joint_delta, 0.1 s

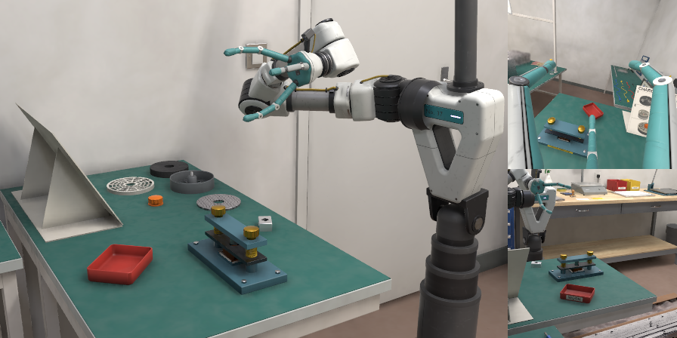R joints 87 55 -34 144 -139 94 -11, 568 -158 383, 99 9 -8, 5 -94 -34, 160, tips 0 -87 200, 75 43 200, -75 43 200. Torso joints 254. Camera 1344 970 607, -55 -78 -30, -82 57 -1

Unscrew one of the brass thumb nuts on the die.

R489480517490510527567483t500511500i491495500m509495500
